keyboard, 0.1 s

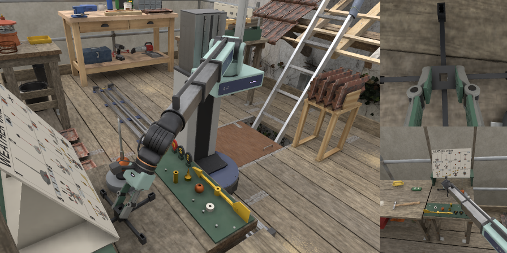R -167 601 536, -44 80 -40, -68 0 74, 30. Base. Camera 1424, 3 51 86, 100 -5 0

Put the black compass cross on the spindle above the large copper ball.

> d7 r18 w16 i1 q3 x11
